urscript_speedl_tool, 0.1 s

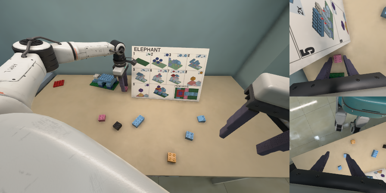R 244 266 102, 0 100 0, -87 0 50, 70. L -135 472 534, 0 100 0, -18 0 -98, 46. Base. Head 30 47. Camera 499, 0 73 69, 100 0 0

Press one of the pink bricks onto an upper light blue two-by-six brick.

speedl(in_tool([0.000, 0.000, 0.000, 0.00, 0.00, 0.00]), a=5) # right
rq_move(115) # right
speedl(in_tool([0.001, 0.002, 0.014, 0.00, 0.00, 0.00]), a=5) # left
rq_move(162) # left
set_base([0.000, 0.000, 0.00])
set_head([0.00, 0.00])
